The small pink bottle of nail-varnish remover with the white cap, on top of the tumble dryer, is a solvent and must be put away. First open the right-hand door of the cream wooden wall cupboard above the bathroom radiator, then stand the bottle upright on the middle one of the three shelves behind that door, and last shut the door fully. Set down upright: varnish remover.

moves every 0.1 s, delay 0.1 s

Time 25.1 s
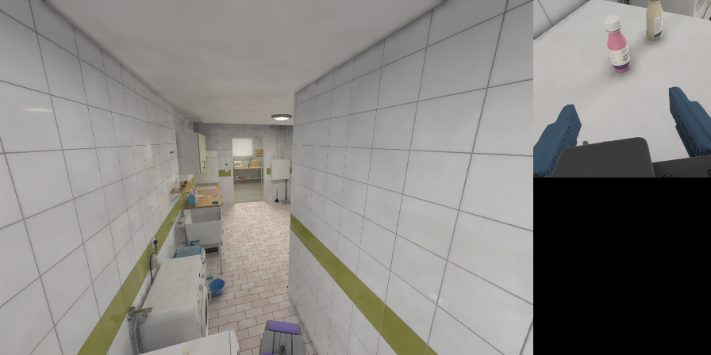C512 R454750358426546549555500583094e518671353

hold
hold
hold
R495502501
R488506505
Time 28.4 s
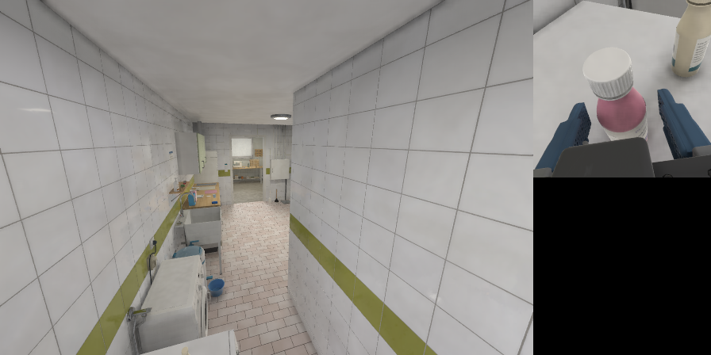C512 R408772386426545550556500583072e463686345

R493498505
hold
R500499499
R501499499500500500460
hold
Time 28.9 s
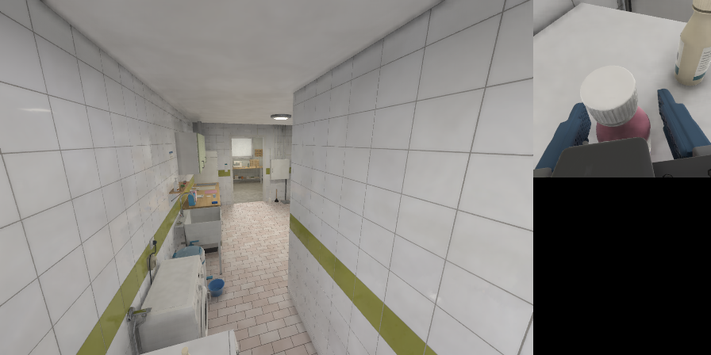C512 R405773388426545550556500583072e461686345

hold
hold
hold
hold
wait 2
R501491499
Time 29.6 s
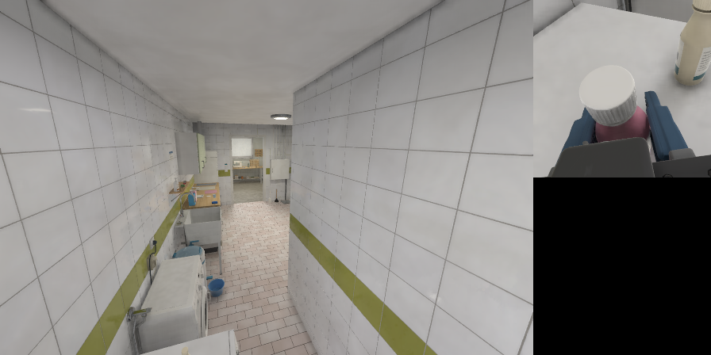C512 R405773388426545550556500583047e461686345

R502481499
R503466500
R505453501
R510448502500499500500
R514446505
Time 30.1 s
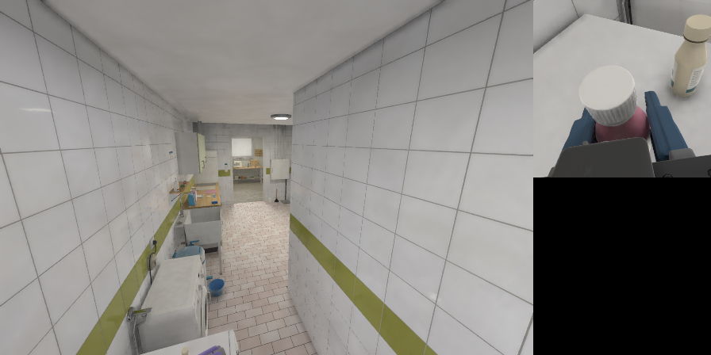C512 R407757387427546550556500583047e465667349

R517445508
R518446512
R518447517500498501500
R518450519
R517448521
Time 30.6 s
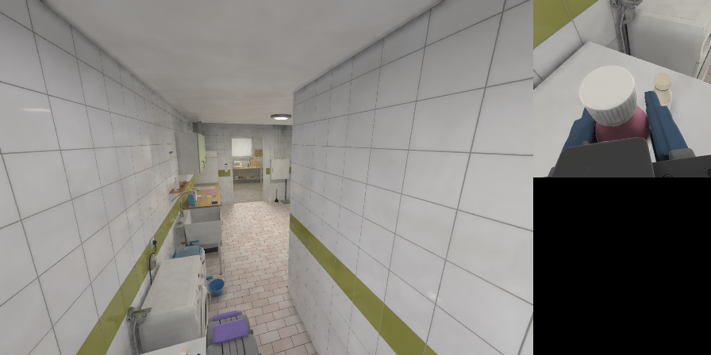C512 R415732392426546549555500583047e476646355

R516447521501499500500
R517447519
R519447516
R520446513e530458499
R521446511500499500500
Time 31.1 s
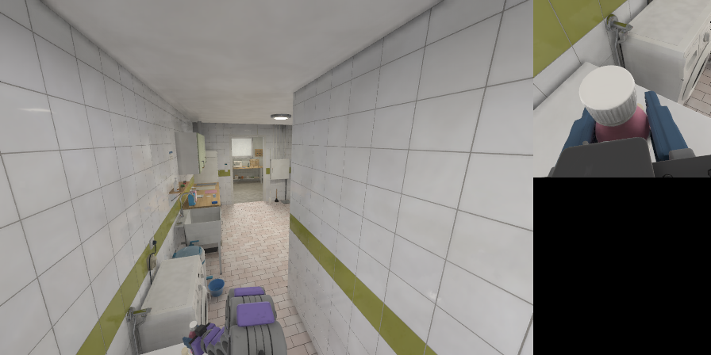C512 R424706402425545548554500584047e490622356

R521447508
R522446505
R523447501
R524447498
R525448496500499500500
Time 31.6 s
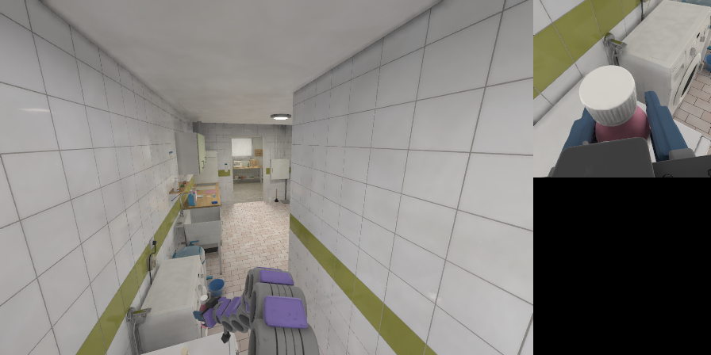C512 R435678405425546548554500584047e505599351

R525446496
R525447493
R525450488
R525450485501499501500
R526451482
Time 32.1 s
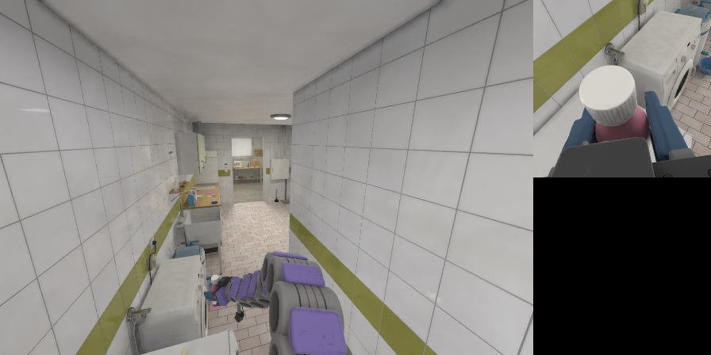C512 R449652402425546547553500585047e517577338

R526452480
R527454478
R527455474500498500500
R527457472
R526459470
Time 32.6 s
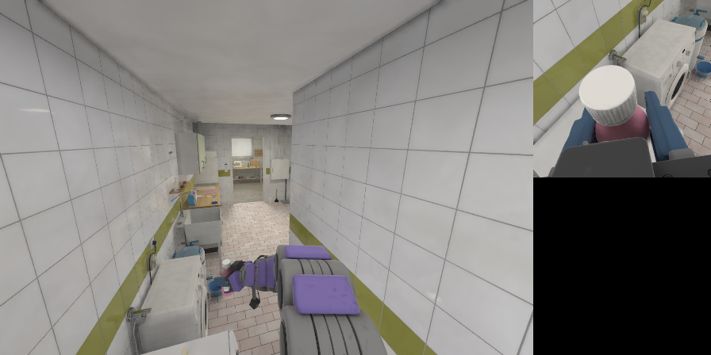C512 R464627392424545547552499585047e522559318

R527460469
R527461467500498500500e507481461
R526462466
R527462466
R526461467500498500500
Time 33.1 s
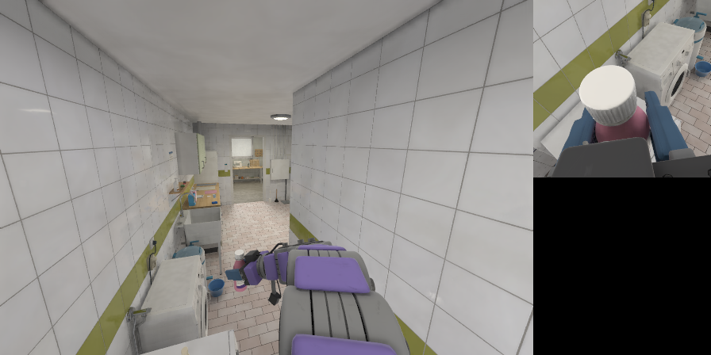C512 R478607376424546546551499586047e525548296

R526458474
R526455482
R525455488500498501500
R523456491e513487492
R518466494500499501500e512490495
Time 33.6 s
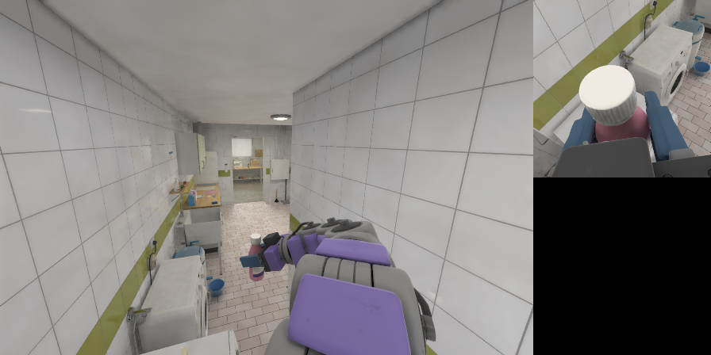C512 R492585364423546545550499587047e526540282

R512477496e508494497
R505488498e505498499
hold
hold
hold
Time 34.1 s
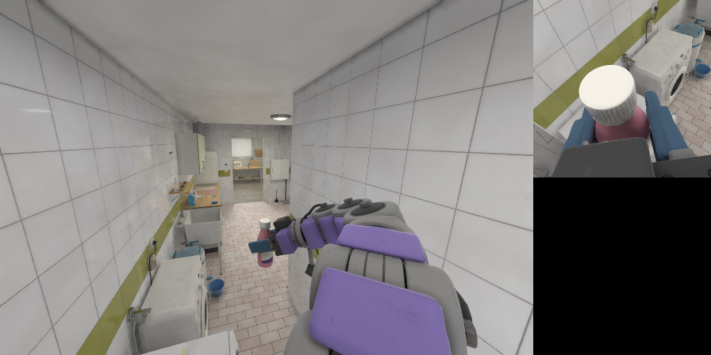C512 R498575363422546544549500587047e529537280

R501498498
hold
R501498498
R500498498
R500498498
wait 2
B498499497
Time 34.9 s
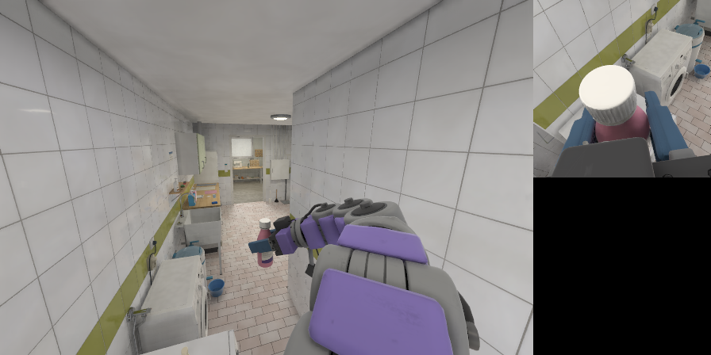C512 R498575362422545544549500587047e529537280

B492497489
B483495477
B475493464
B467492453
B459490444
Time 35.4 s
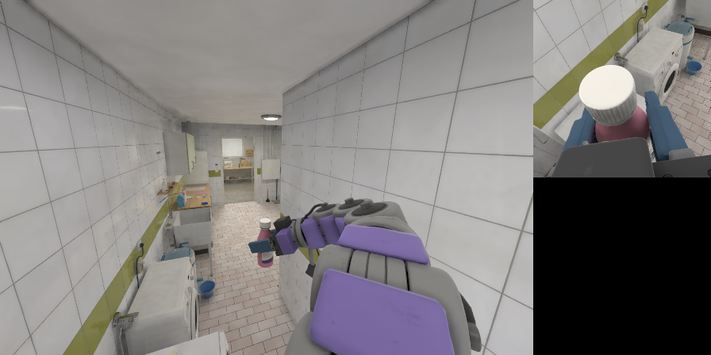C512 R498575362423546544549500587047e530537280

B453489436
B449489429
B446488425
B445488423
B445488424
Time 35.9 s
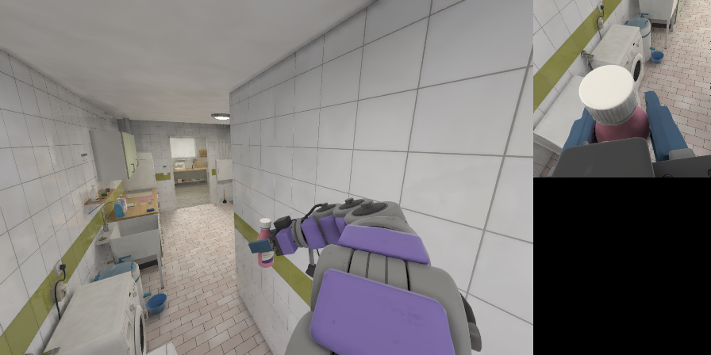C512 R498575362422545544549500587047e529537279

B446489426
B450489430
B455490438
B460490446
B469492456
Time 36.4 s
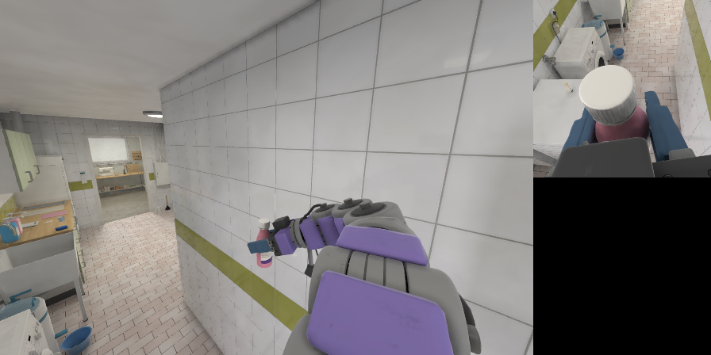C512 R497575362422545544549500587047e527537279

B477494467
B485496479
B494498491
B495499492
B489497483
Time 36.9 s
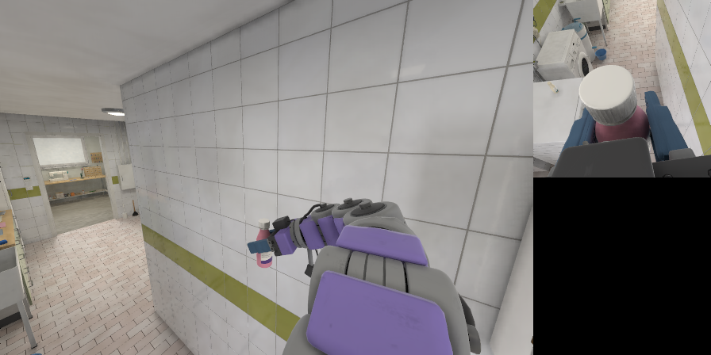C512 R497575362422545544549500587047e528537279

B479494470
B471492458
B463491447
B457490439
B452490432
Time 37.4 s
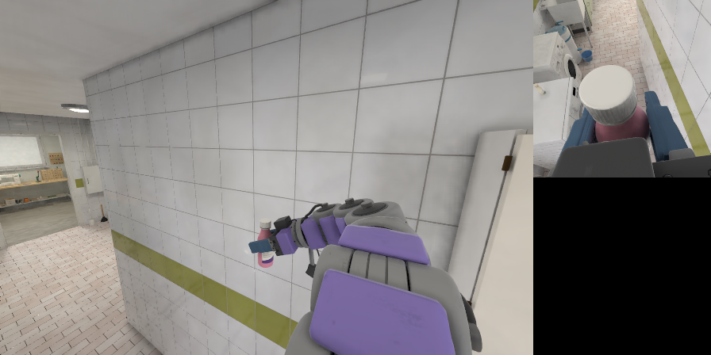C512 R498575362423546544549500587047e530537280

B449490427
R500498497 B446490424
B447489424
B448489426
B450490430
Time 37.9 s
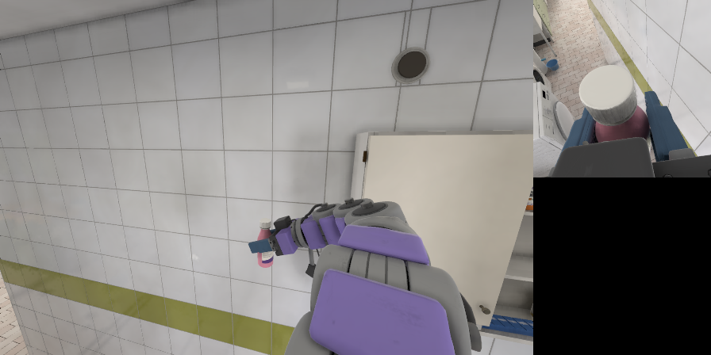C512 R497575362422545544549500587047e528537279

B456491437
B462491445
B469492456
B477494467
B486497480
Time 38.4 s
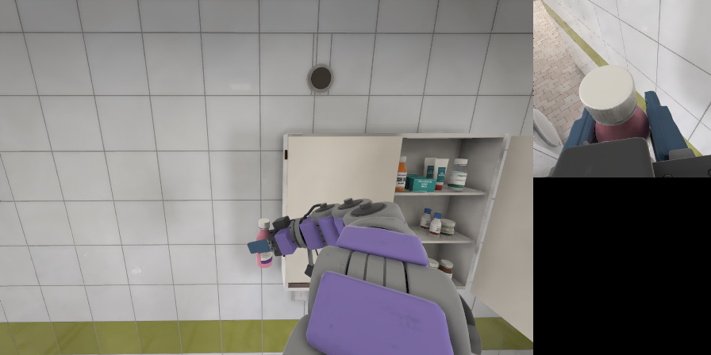C512 R497575362422545544549500587047e528537278

B494498491
B494495489
B486489475
B476481459
B469475446
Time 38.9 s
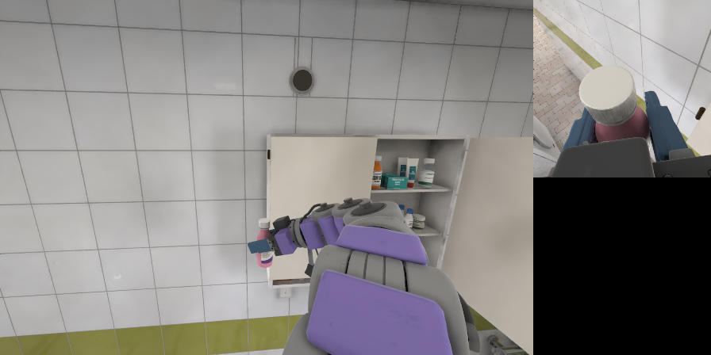C512 R498575362423546544549499587047e535537280

B463472438
B460471433
B460472433
B465476440
B471480451
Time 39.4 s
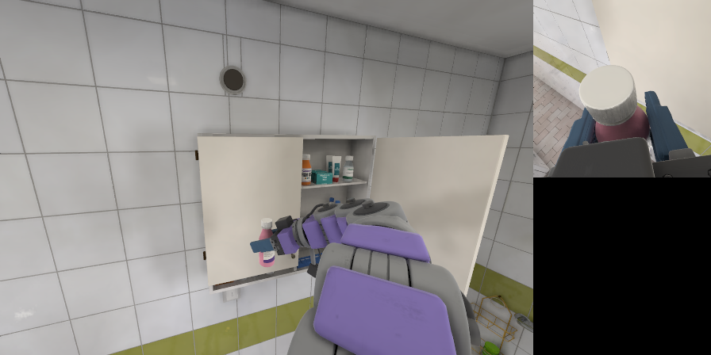C512 R498575363422545544549500587047e529537280

B479485465
B489492481
hold
hold
hold
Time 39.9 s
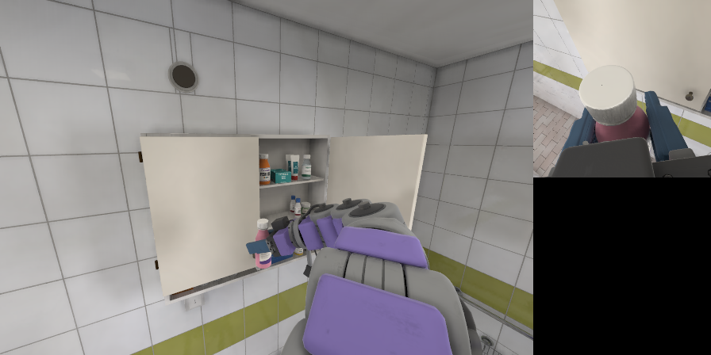C512 R496575361422545544549500587047e525537277

hold
hold
hold
hold
hold
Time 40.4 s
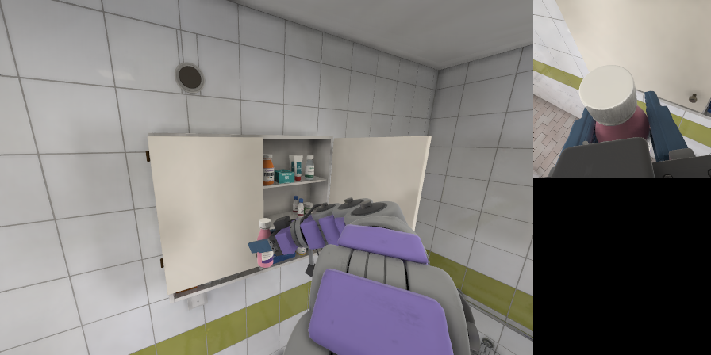C512 R498575362422545544549500587047e529537280

hold
R501498499
R505498506500503500500
R511499514500506500500
R520499527500511500500
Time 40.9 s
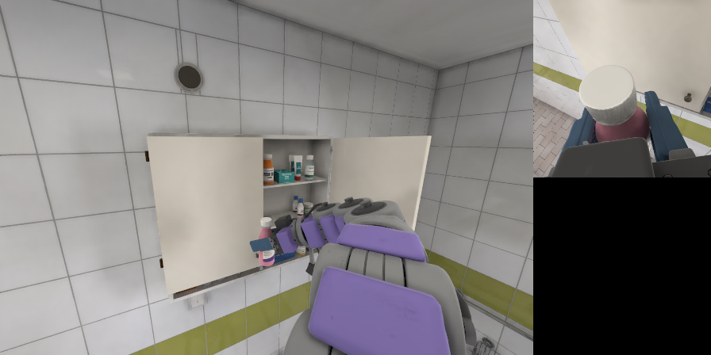C512 R500575366424546547553500585047e530537282

R528499538500516500500
R533499545501519500500
R534499547501520501500
R535499548501520501500
R535499548501520500500
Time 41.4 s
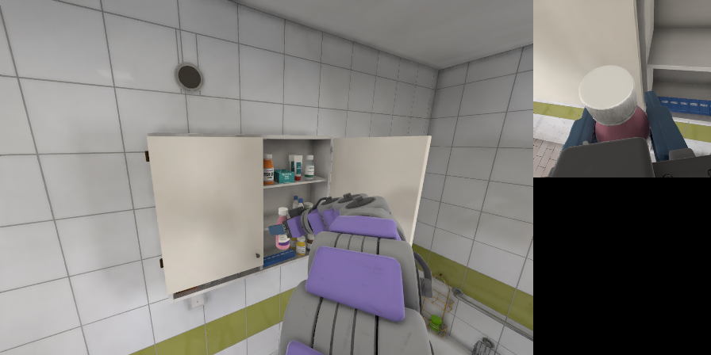C512 R515575388440546566574501567047e531538290

R532498547501519500500e500505524
R525498545501517500500e500506526
R512499543501512500500
R499498540502507500500
R489499536
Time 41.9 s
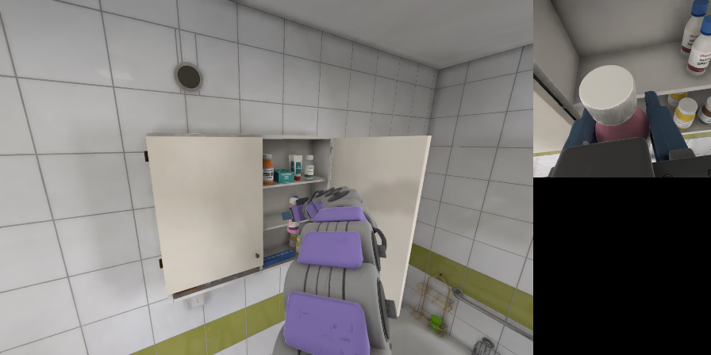C512 R526576413460546579589500545047e531542306

R485498533
R484498530
R484498530
R484499528
R485499525
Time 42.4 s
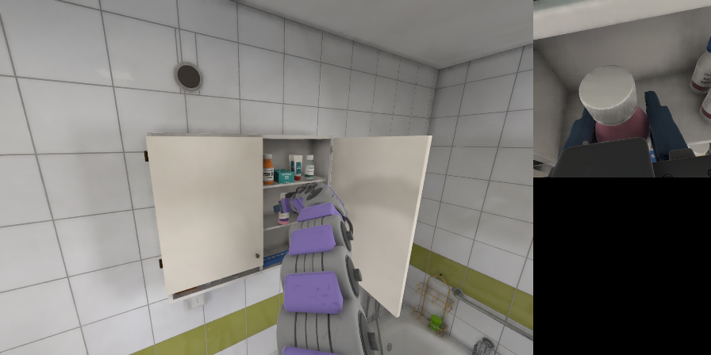C512 R519576433462546580590500543047e530548322

R490501517
R493501510
R496502503
R498502499
R499502498
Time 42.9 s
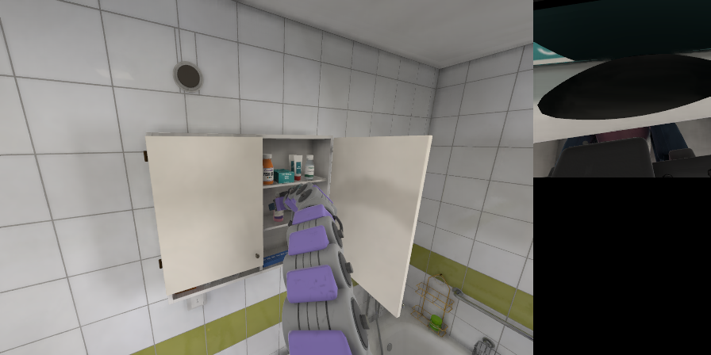C512 R515578440462545581590500543047e530553330

R500502497
R501502497
hold
R501503498
R501503498499500500500
hold
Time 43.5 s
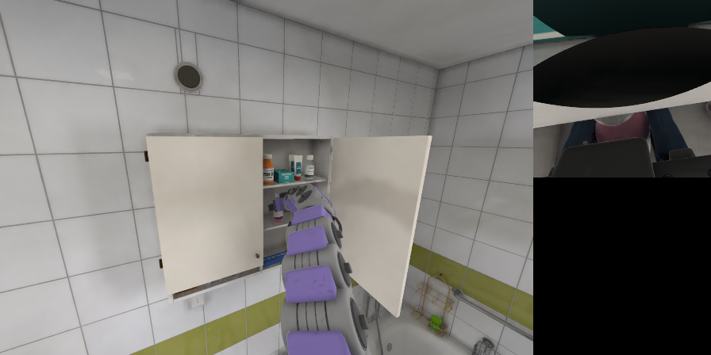C512 R515579441462545581590500543047e529553331

hold
R500498498500500500500
hold
hold
hold
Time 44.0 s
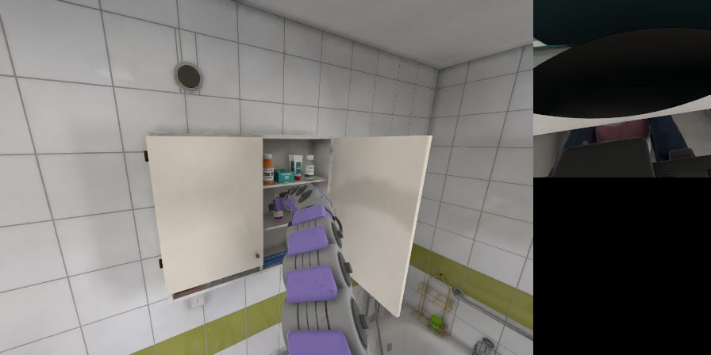C512 R515579441462545581590500543047e530553331

hold
R500498497500500500521
hold
hold
R500499498
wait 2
